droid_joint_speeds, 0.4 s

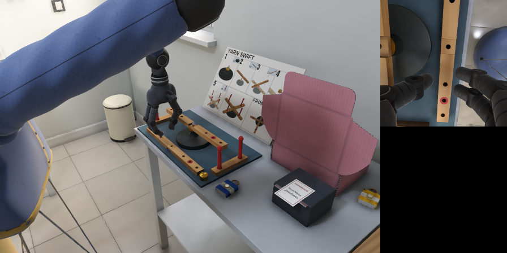R joints 115 7 -105 115 -69 17 -3, 573 145 80, 0 0 -100, -94 -35 0, 32, tips 0 -28 176, 15 27 178, -15 27 178. Torso joints 518. Base. Camera 462 -778 617, 19 84 -50, 97 -25 -4

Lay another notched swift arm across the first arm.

[-0.06, -0.01, -0.03, -0.01, 0.01, -0.02, 0.00, 0.79, 0.000, 0.000, 0.000, 0.000, 0.000, 0.000, 0.000, 0.000, 0.000, 0.000, 0.000, 0.000, 0.000]
